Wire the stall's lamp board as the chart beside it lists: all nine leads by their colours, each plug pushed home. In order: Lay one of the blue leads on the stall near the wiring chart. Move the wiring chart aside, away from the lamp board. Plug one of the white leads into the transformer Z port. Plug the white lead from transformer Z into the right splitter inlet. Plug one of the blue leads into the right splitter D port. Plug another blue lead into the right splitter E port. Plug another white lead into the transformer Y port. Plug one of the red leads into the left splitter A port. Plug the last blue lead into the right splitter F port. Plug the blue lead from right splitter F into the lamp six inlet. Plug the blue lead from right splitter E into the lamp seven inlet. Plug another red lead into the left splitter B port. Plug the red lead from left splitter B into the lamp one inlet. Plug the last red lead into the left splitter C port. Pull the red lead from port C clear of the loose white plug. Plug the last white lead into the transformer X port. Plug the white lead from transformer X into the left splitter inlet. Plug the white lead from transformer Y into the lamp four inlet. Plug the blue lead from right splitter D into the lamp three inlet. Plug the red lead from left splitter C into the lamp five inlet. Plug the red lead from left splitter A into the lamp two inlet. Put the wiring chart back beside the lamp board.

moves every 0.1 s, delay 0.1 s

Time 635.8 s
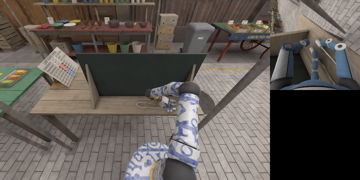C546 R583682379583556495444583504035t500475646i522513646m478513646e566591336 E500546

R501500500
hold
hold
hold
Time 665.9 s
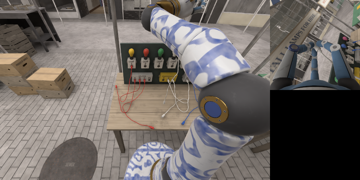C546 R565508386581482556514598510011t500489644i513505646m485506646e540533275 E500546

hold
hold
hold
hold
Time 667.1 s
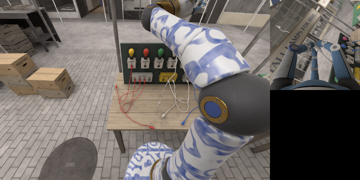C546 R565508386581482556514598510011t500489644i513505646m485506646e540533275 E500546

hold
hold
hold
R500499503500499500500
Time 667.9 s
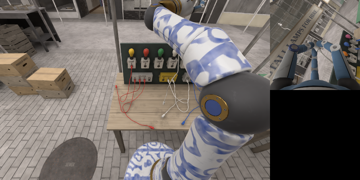C546 R565508393574483565513598512011t500489644i513505646m485506646e541533276 E500546

R500496540500479500500e503501503
R497496540500475500500
R493495538499473500500
R491496534499472500500
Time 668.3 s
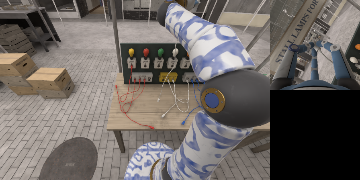C546 R564506410550484585508599514011t500489644i513505646m485506646e543533279 E500546

R488497529499471500500e505501503
R485498521499471499500e503501503
R483498514498472499500e504501503
R486500508498475499500e506502504
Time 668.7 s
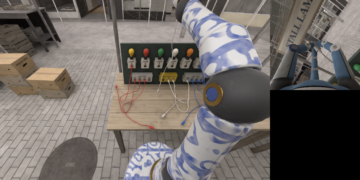C546 R556506421510486599503599513011t500489644i513505646m485506646e545534281 E500546

R487499503499478499500
R489502499498482498500
R491501497498486499500
R494501498498490499500
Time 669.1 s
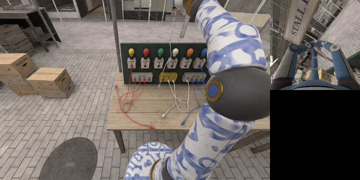C546 R551506421487489599502599511011t500489644i513505646m485506646e548535282 E500546

R497500499
hold
hold
hold
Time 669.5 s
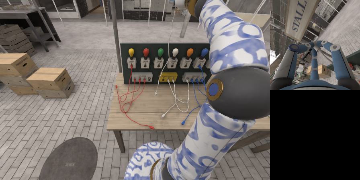C546 R550506421484490598502599511011t500489644i513505646m485506646e548535282 E500546

R501500500
hold
hold
hold
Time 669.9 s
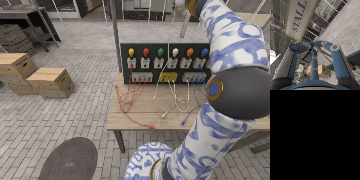C546 R551506421484490598502599511011t500489644i513505646m485506646e548535282 E500546

R499500499500498500500
R496500498499495500500
R494502495497491500500
R490504491496486500500e501501504
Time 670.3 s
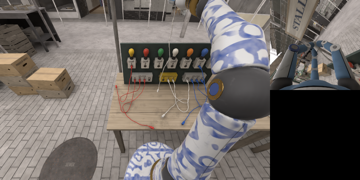C546 R549507420478491597502600509011t500489644i513505646m485506646e549535283 E500546

R488505486494481499500e502502505
R485507480493477498500e505502507
R486510473493475497500e507503507
R487512465493473497500e508504507
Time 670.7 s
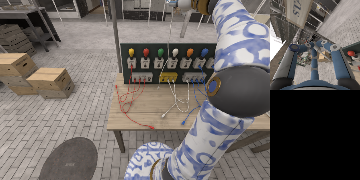C546 R543510412450501587503600501011t500489644i513505646m485506646e550536284 E500546

R488513459493472496500e508504507
R491514456493473495500e508503507
R495513456494475495500e507503507
R497512459495478495500e506503506
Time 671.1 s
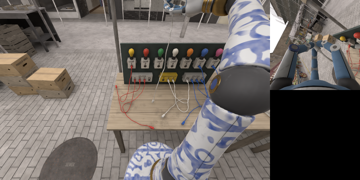C546 R538517391421513560511599493011t500489644i513505646m485506646e552537286 E500546

R499510466496483496500e505503505
R500507476497488497500e504502504
R500503488e503502503
R500501496
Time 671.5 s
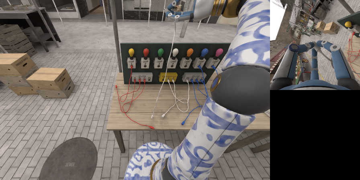C546 R537519383415517549515598491011t500489644i513505646m485506646e553537286 E500546

R500500499500499500500
R500500500500499500500
hold
hold
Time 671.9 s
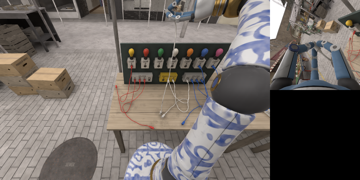C546 R538520383414518548515598491011t500489644i513505646m485506646e554537287 E500546

hold
R501505499
R503511498
R504514498
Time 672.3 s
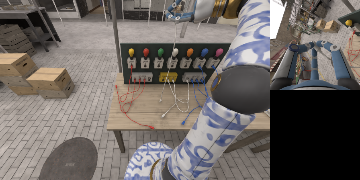C546 R538522382414517548515598491011t500489644i513505646m485506646e554537286 E500546

R504513497i494498497
R504513498
R506515498
R516522499498502500500i494499497
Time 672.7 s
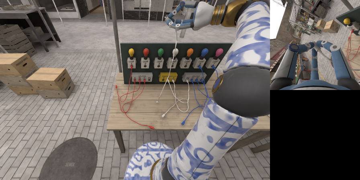C546 R540528382414517548515599491011t500489644i513505646m485506646e553536284 E500546

R526529499497505500500
R531532499496506500500
R532533499496506500500i494499498
R532534500496506500500
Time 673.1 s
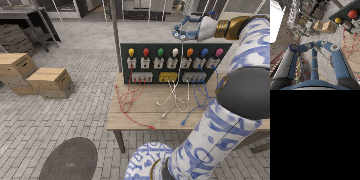C546 R554542381418519555513598485011t500489644i513505646m485506646e555536283 E500546

R532534500496507500500
R531533500495508500500
R530532501495509500500
R530532502494509501500
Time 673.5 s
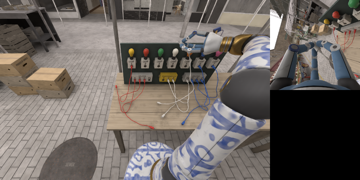C546 R565555382424522561510597478011t500489644i513505646m485506646e558537284 E500546

R530532501494510501500
R530532501494510500500
R530532501494510500500
R530533501494509500500
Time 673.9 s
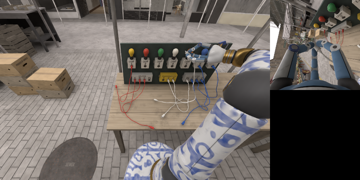C546 R578568383433526569505595469011t500489644i513505646m485506646e561539286 E500546

R529534502494510500500
R525538504493511500500
R519543506493512501500
R516546507492513501500
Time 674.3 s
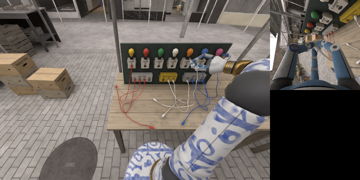C546 R589585384443532576499592461011t500489644i513505646m485506646e565540288 E500546

R516547508492513501500
R517547507492513500500
R515547508492513500500
R504543512493512500500
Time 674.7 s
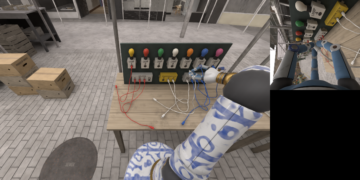C546 R596605388457540581489587452011t500489644i513505646m485506646e567543292 E500546

R492540517494511500500
R486538520494510500500i494500497
R485538520494510501500
R485538520494510501500
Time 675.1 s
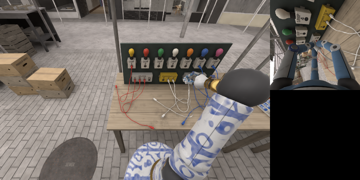C546 R593622395469546583481583447011t500489644i513505646m485506646e566545297 E500546

R484537520494510500500
R484537520494510500500i494499498
R485537521494510500500
R484535525
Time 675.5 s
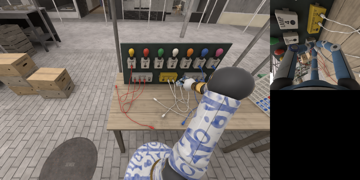C546 R587638404480553582473578443011t500489644i513505646m485506646e564549305 E500546

R483531531499503500500
R483529534
R483529535
R483529534
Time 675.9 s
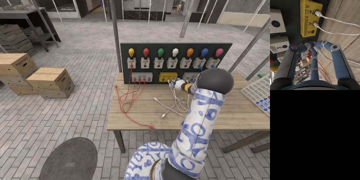C546 R581651417481554582471577443011t500489644i513505646m485506646e565559316 E500546

R483529535
R483528535e493531528
R484526533
R489516521
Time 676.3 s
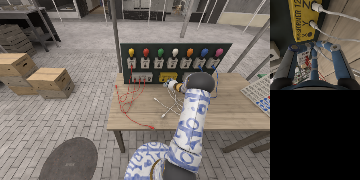C546 R574663431481554582471577443011t500489644i513505646m485506646e563572327 E500546

R496505508
hold
hold
hold
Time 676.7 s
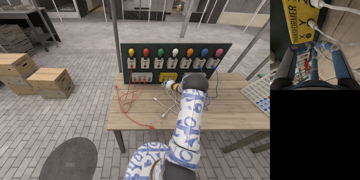C546 R573665433482554582471577443011t500489644i513505646m485506646e563573329 E500546

hold
hold
R500499501
hold
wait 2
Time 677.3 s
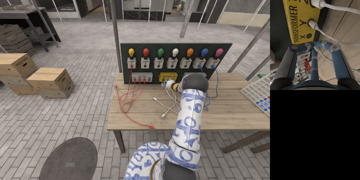C546 R573665433482553582471577443011t500489644i513505646m485506646e563573329 E500546

R500500506499500500500t500503499i491497496m509497496
R500501512498501500500i490496495m510496495
R499502515497501500500
R499502513
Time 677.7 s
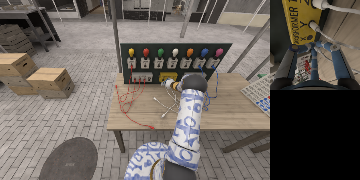C546 R573665438482556581471576441010t500490644i513504646m486506646e563576330 E500546

R500500508499500500500t500503499i490498496
R500499503i490497496
hold
hold
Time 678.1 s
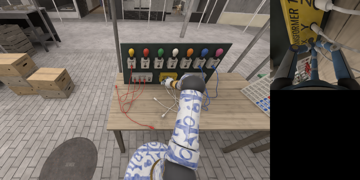C546 R573665439482556581471575441010t500491645i513504646m486506646e563577331 E500546

Ri489497495
R500500500
R499501500
hold
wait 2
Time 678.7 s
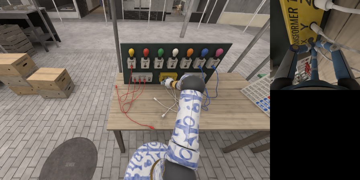C546 R573666439482556581471575441010t500491645i513504646m486506646e562577331 E500546

R500499501501501500500
R500499502502502500500
R500499503502501500500
R500499503
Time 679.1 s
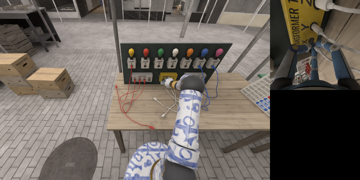C546 R573665440483555582470576443010t500491645i513504646m486506646e562578331 E500546

R500499504
R500500505
R500500505
R500499504
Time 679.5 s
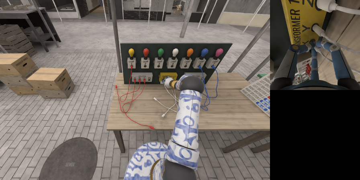C546 R573665442483555582470577443009t500491644i513504646m486506646e562579332 E500546

Rt500503499m510496496
hold
hold
hold
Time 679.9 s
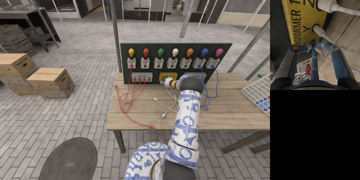C546 R573665442483555582470576443009t500492644i513505646m486506646e562579332 E500546

R500499502t500504498i487495494m513494494
R500499503501499500500
R500499504i487495493
R500499505
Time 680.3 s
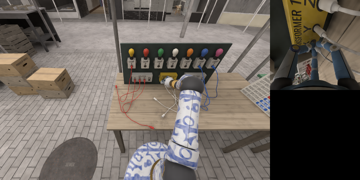C546 R573665442483554582470577443008t500492644i513505646m486506646e563579332 E500546

R500499505t500504498
R500500505
hold
hold
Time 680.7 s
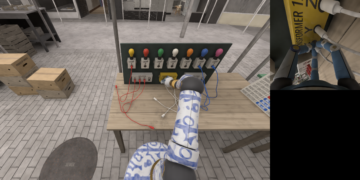C546 R573665443483554582470577443007t500493644i512505646m486507646e563580333 E500546

hold
R499500501t500501499i489496495m511495494
R499500500t500493501i497501498m504499497
R500501500t500485503i506506501m495504500
Rt500483503i509508501m492506501
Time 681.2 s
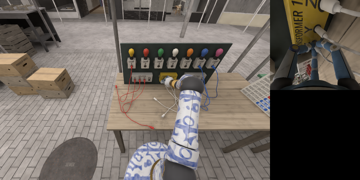C546 R573665443483554582470577443014t500487645i514506646m485507646e563579332 E500546

R500500500i509508501m492506501
R500500499501500500500i508506501m495504501
R498503498507501500500t500493501i506504500
R498506496514503500500t500493502i504503500
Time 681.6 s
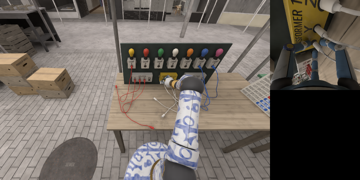C546 R572665442483551584470579446034t500478646i523514647m478513647e563580332 E500546

R499509495517504500500t500494502
R500508495517504499500t500498501i498499500
R500505497511503499500t500502500i497498500m500499500
R500502498505501500500i497497500
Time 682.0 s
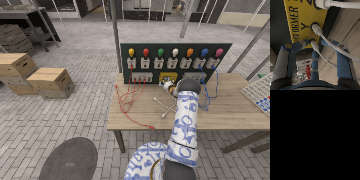C546 R572668441487532594469588465037t500474647i523514647m478513647e562584335 E500546

hold
Ri499499500
hold
R500501500
Rt500504500i498499500m503499500
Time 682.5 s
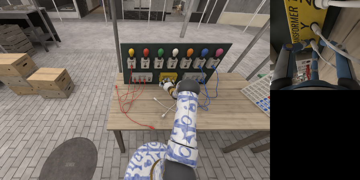C546 R572668441487531594468589466034t500475647i522512647m478512647e562585335 E500546

Rt500506500i496498500m505498500
R500500500t500506500i496498500m505498500
Rt500506500i496498500m505497500
Rt500506500i496497500m505497500
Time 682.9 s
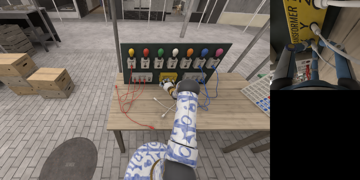C546 R572668441487531594468589466025t500481647i518511647m482510647e562585335 E500546

Rt500501500i496497500m505497500
Rt500500499i496497500m505497500
Ri495498500m505497500
Ri495498500m501499499
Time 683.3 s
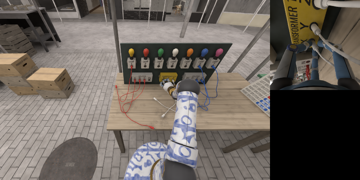C546 R572668441487531594468589466017t500482647i514508647m487507647e562585335 E500546

Ri495498500m500500499
Rt500511495i488493492m514492491
Rt500519490i479488484m525486483
Rt500521489i477487482m527485481
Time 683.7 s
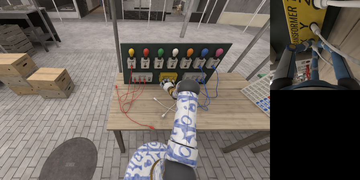C546 R572668441487531594468589466011t500483646i511505646m489506646e562585335 E500546

R499499501496499500500i478488484m525486483
R500498502492499500500t500522487i475487481m527485480
R500498505t500525486i472485478m529483477
R499499509497500500500t500527484i469483474m532481473
